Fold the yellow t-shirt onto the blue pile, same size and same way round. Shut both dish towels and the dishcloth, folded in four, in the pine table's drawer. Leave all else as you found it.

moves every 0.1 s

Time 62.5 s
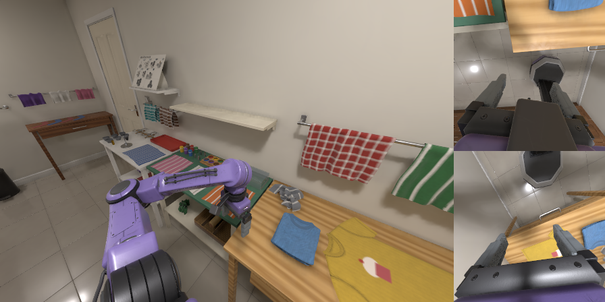C529 R598596235500600500437500578094e601547151 L507624342501600500562499421094e427590338 E552529

L459507526e478545474
L466506521e483524479
L478503514
L489501507
hold
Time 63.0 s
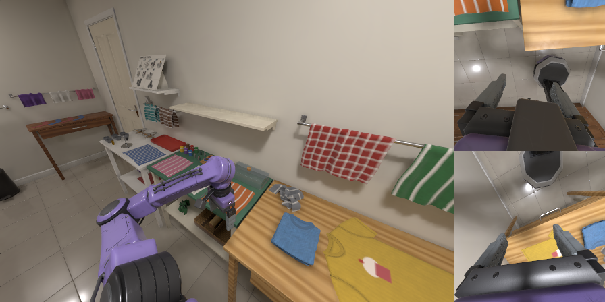C529 R598596235500600500437500578094e601547151 L497626349501600500562500422094e421603330 E552529

hold
hold
E498501
E483509
E454525
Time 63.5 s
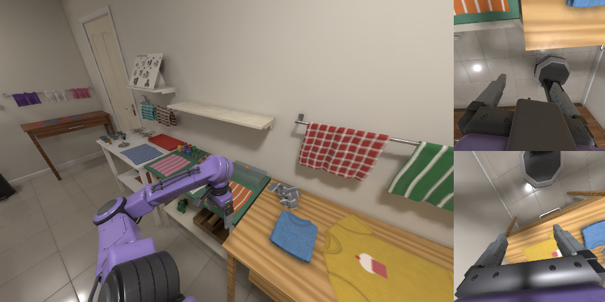C530 R597596238500600500435500576094e603547155 L493626349500600501565501424094e418602328 E550530

E420545
E395560
E387564
E400557
E431539
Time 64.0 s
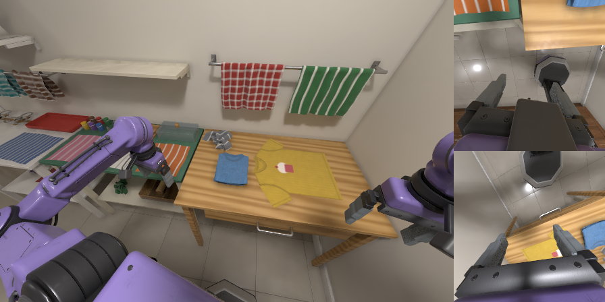C546 R580590285500600500406500535094e625541214 L436620331500600500593501465094e380595276 E521546

hold
hold
hold
hold
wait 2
R501504502500497500500 L504502501500503500500
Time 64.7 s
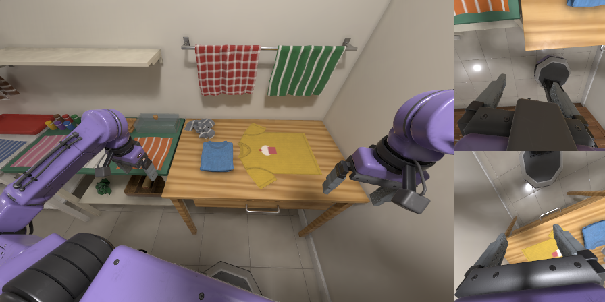C549 R575589292500600500404500527094e626540225 L427619326500600500596501473094e376594266 E516549

R501509504500493500496 L508504502500507500496
R501515506500487500500 L514507504500513500500e499490508
R501519508500484500497 L517508505500516500497e499484511
R502522509500481500500 L520509506500519500500e497478511
R502523510500481500500 L521510506500519500497e499476514
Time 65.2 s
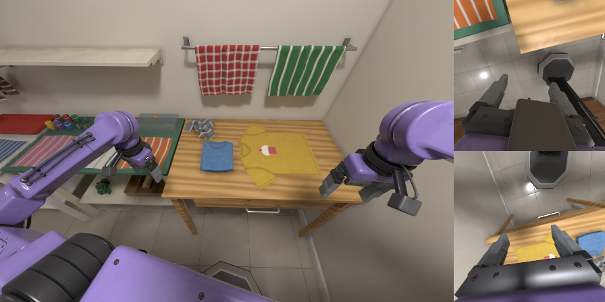C549 R576595295500600500400500508087e627542228 L433621327499600500589501455085e376590270 E516549

R502523510500480500500 L521510506500520500500e499474514
R501523510500480500495 L522511506500520499500e501471516
R501523510500480500500 L522511506500520499500
R501524510500480500497 L522510506501520499495
R502524510501481500500 L522510506501520499500
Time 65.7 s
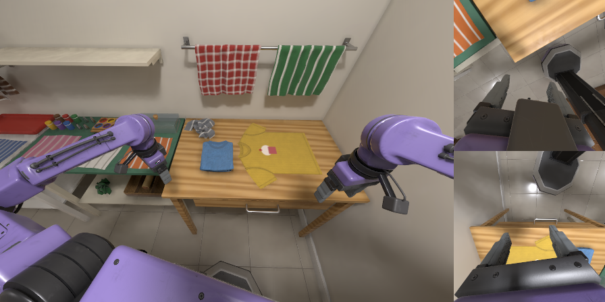C549 R576605299500600499402500480079e628547233 L442626330499600500573501432080e377578277 E516549

R502524510501480500500 L522510505501520499497
R502523510501480500500 L522510505500520499500
R502523510500480500495 L522510506500520500497
R501523510500481500500 L522510506500520500500
R501523510500481500497 L522510506500520500500
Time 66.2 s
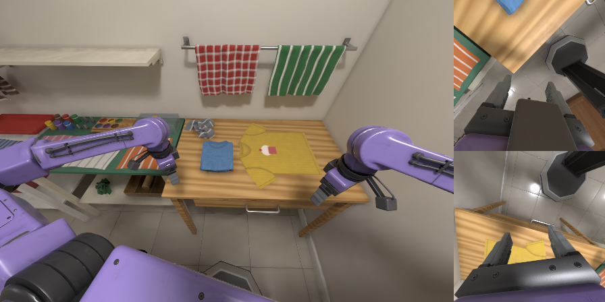C549 R577614303500600500411500454071e629551237 L451630332499600500551500414074e381566285 E516549

R501523510500481500500 L522510506500519499500
R502523510500480500500e502514510 L522510506500519499495
R502524510500480500500 L522510505501520499500
R502524510501480500495 L522510505501520499500
R502524510501480500500 L522510505500520499497
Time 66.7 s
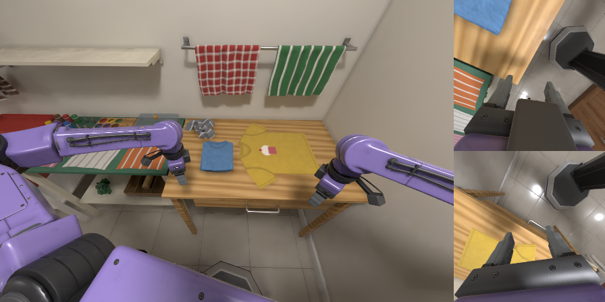C549 R578624307500600500428500431066e629556242 L459634334499600500526500403066e388558294 E516549

R501523510501480501497 L522510506500520499495
R501523510500481500500 L522510506500520499500
R501523510500481500500 L522510506501519500497
R501523510500481500500 L521510505500519500500
R502523510500480500495e499515510 L521511505500519500497
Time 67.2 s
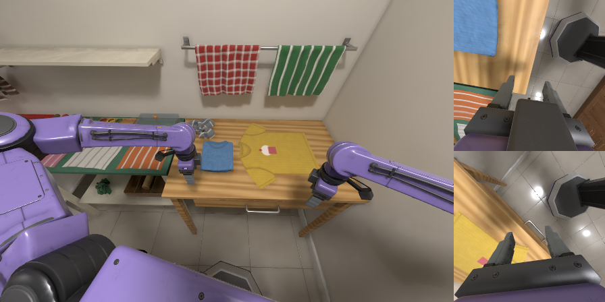C549 R578634311500600500449500414058e629560246 L468638337499600500498500400058e397555302 E516549

R502523510500480500500 L522510505500520499500
R502523510501481500500 L521510506500519499500
R501519508501484500500 L518508505501517499500
R501515506501488500500 L513507504500513500500
R500508503500492500500 L508504502e506504506
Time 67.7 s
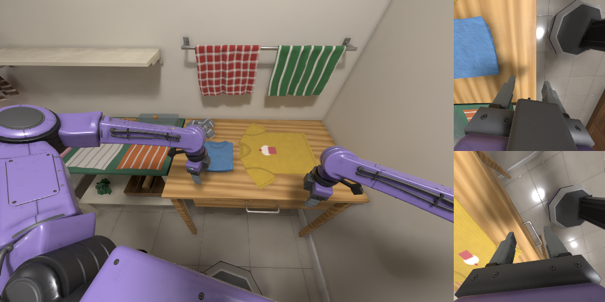C549 R579642315500600500471500404058e628566250 L476642339499600500474500403058e404555308 E516549

R500504501
hold
hold
hold
R500500500e499494500
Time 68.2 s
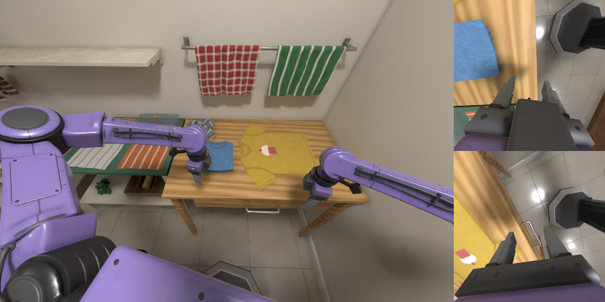C549 R579643315500600500473500404058e628566250 L476643339499600500473500404058e405556309 E516549

Re496483502
Re492473505
Re489466506
Re485462507
Re482461507
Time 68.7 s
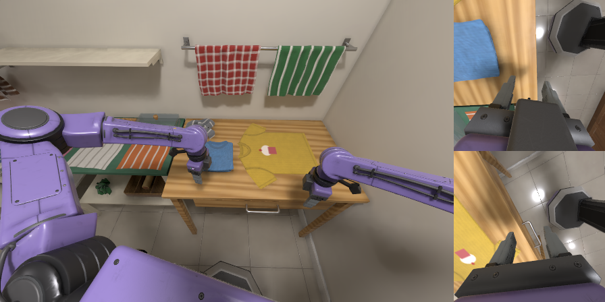C549 R578643315500600500473500404058e625556252 L476643339499600500473500404058e405556309 E516549

Re479460507
Re482468506
hold
hold
hold
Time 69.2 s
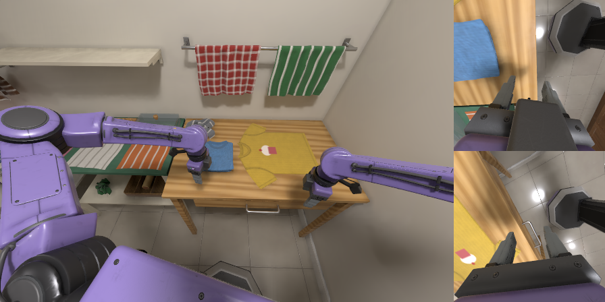C549 R579643315500600500473500404058e619545254 L476643339500600500473500404058e405556309 E516549

hold
hold
hold
Re495493501
Re483479505
Re471466509
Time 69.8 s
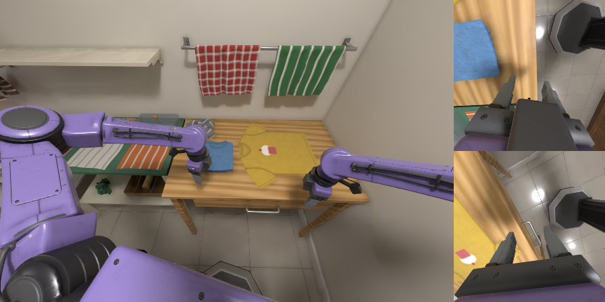C549 R578642315500600500473500404058e617543255 L476642339499600500473500404058e405556309 E516549

Re461460511
Re456461511
Re453465511
Re452469511
Re452474510
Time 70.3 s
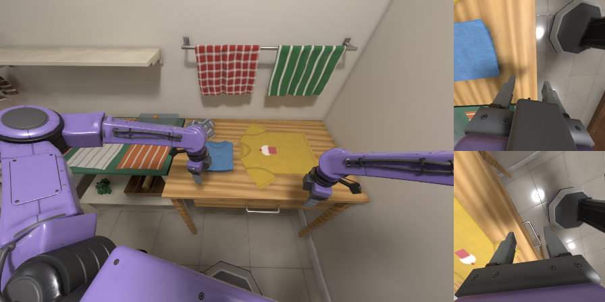C549 R578642315500600500473500404058e600528259 L476642339499600500473500404058e405556309 E516549

Re459481508
hold
hold
hold
hold
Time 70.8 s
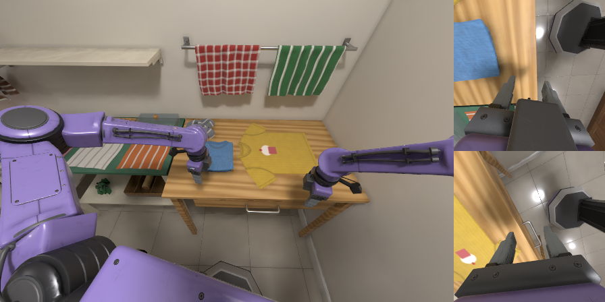C549 R579642315500600500473500404058e590523262 L476642339500600500473500404058e405556309 E516549

hold
hold
B500500499
B500500493
B500500483
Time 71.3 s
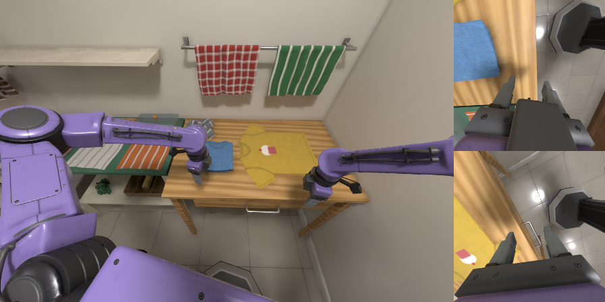C549 R579642315500600500473500404058e590523262 L476642339500600500473500404058e405556309 E516549

B500500472
R502500499 L502500499 B500500462
B500500453
L502500500 B500500445
R501500499500501500500 B500500438
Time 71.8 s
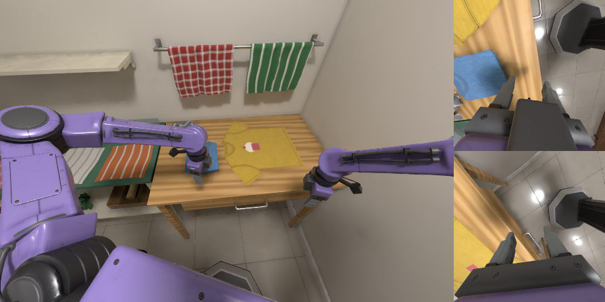C549 R579642315500600500473500404058e590523261 L476642339500600500473500404058e405556309 E516549

L501499500 B500500431
B500500425
L501499499501501500500 B500500420
B500500417
L501500500 B500500415
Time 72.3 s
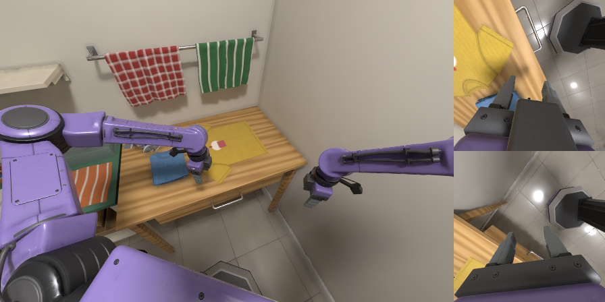C549 R579642315500600500472500404058e590523261 L477642339500600500472500404058e405555309 E516549

B500500415
L500500500 B500500415
B500500417
B500500420
B500500424
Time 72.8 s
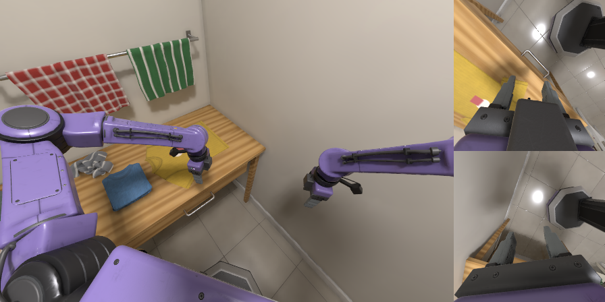C549 R579642315500600500472500404058e589523261 L477642339500600501472500404058e405555309 E516549

B500500430
B500500437
B500500444
L499500500 B500500452
B500500462
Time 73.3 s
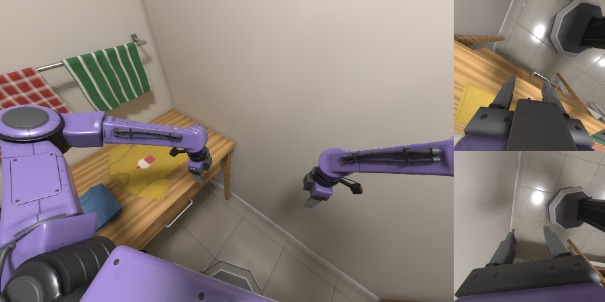C549 R579642315500600500472500404058e589523261 L477642339499600501472500404058e405555309 E516549

B500500472
R499500501 L498500500 B500500482
B500500492
R498500501500499500500 L498500499 B501500502
B504500511
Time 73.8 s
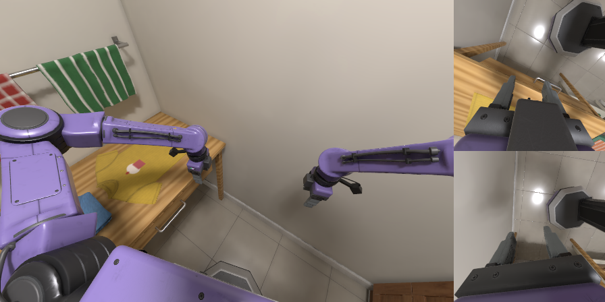C549 R579642315500600500473500404058e589524262 L476642339499600501472500404058e405556309 E516549

L499500500500499500500 B508500520
R500500501500500500500 B511500529
R500500502 B514500537
R499500502 L499500501 B517501545
B521501553
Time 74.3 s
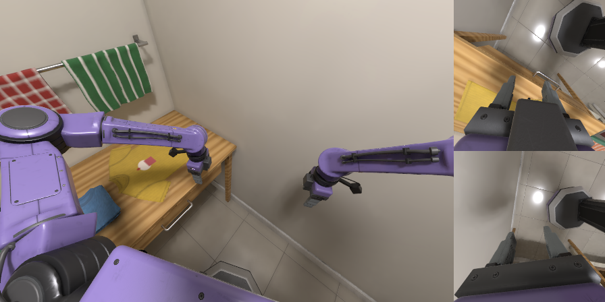C549 R579642315500600500473500404058e589524262 L476642339499600501473500404058e404555309 E516549

B523501559
B525501564
L499501500 B527502571
B530502577
B531502580
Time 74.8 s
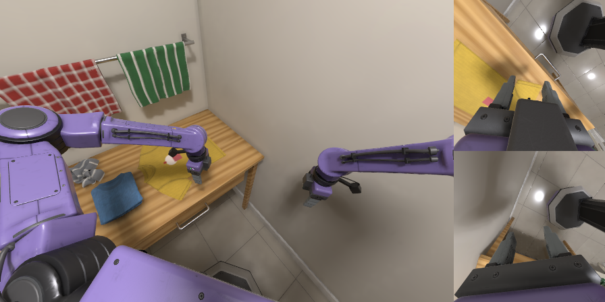C549 R578642315500600500473500404058e589524262 L476642339499600501473500404058e404556309 E516549

B532502582
R499500500 B533503585
B534503587
B534503587
B534503586
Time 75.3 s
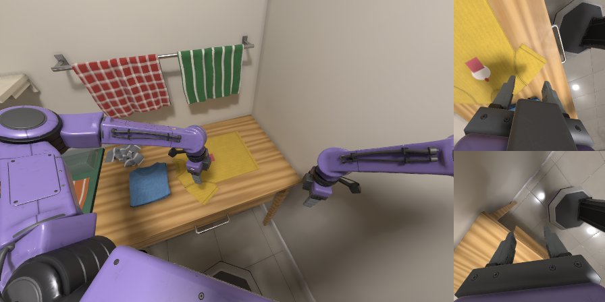C549 R578642315500600500473500404058e589524262 L476642339499600501473500404058e404556308 E516549

R499499500 B534503585
B533503583
B531503580
B530502576
B528502571
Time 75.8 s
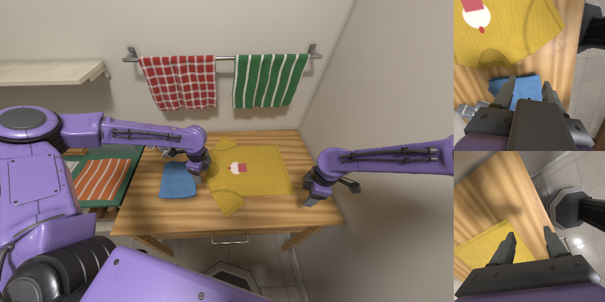C549 R578642315500600500473500404058e589524262 L476642339500600501473500404058e404556308 E516549

B526502567
R501500499 B524502562
B522502554
B519501547
L501499500 B515501539
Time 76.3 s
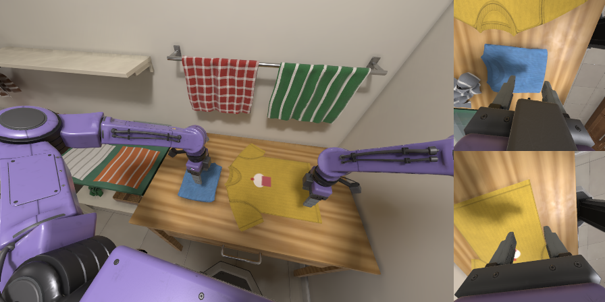C549 R578642315500600500473500404058e590524261 L476643338500600500473500404058e404556308 E516549

B512501531
B509501524
B506501516
R501500499 L501500499
hold
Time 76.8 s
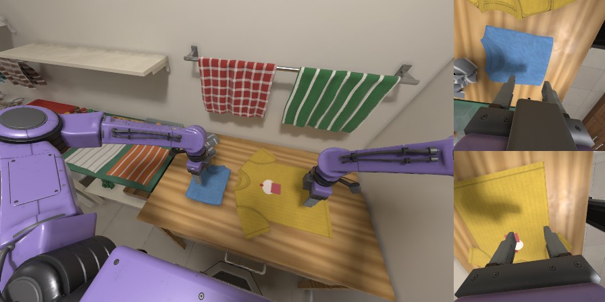C549 R578642315500600500473500404058e590523261 L476642339500600501473500404058e405555308 E516549

hold
hold
hold
R500500500 L500500501
hold
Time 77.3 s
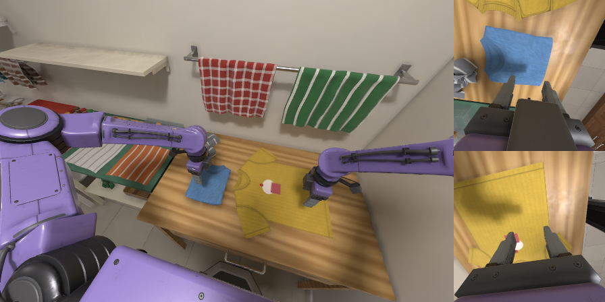C549 R579642315500600500473500404058e590524262 L476642339499600501473500404058e405555309 E516549

hold
hold
B500500500 E492503
E472510
E448518
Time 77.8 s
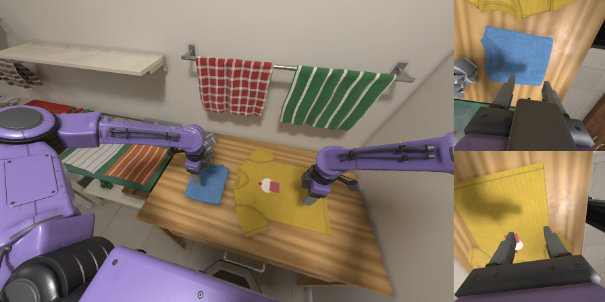C550 R576642317500600500476500403058e589523264 L473642338499600501476500403058e402555306 E514549

E435523
E445520
hold
hold
hold
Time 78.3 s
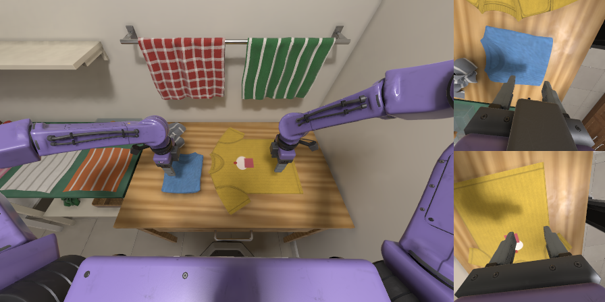C555 R553640334500600500500500400058e578522285 L448640329499600500500500400058e387553281 E500554

hold
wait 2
R502501500 L502501500
R511504500 L513504502
R524508501500500500497 L527508504
R539514502 L545514507
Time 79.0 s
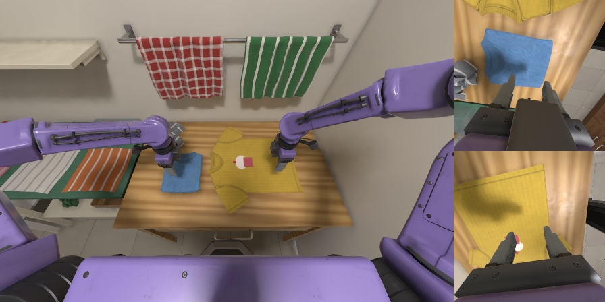C555 R556641334500600500500500400056e580522286 L451641329499600501500501400058e390553283 E500554

R550520504 L558519508e544502540
R554524504 L563523509500499500500e550507541
R552526503500499500500 L561525509500499499497e550512537
R545527502 L554526508e547514531
R539527501 L547527506e542515525
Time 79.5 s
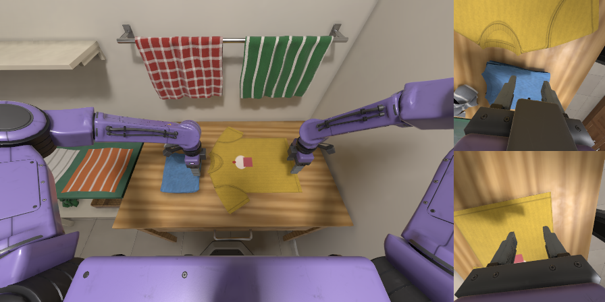C555 R575650335500600500501500400055e590529287 L473650333499600500501500400055e408555298 E500554

R531528501 L539528504e536518520
R525529501 L532530503e531520516
R517530500 L525531502e524521512
R512531500 L518532501
R507533500 L513533501
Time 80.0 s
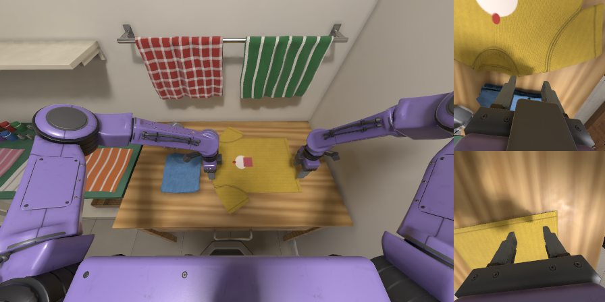C555 R585662336500600499501499400055e595537291 L487662334500600500501500400055e421563305 E500554

R505533500 L509534500
R503529500 L507529500
R502523500 L504523500
R501514500 L501514500
L500507499
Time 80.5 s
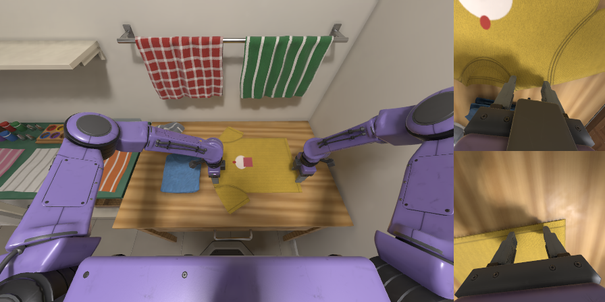C555 R586674336500600500501500400055e595545296 L489673334500600500501500400055e427569307 E500554

hold
hold
R500503500 L500503500
R500507500 L500507501
R500510500 L500510500
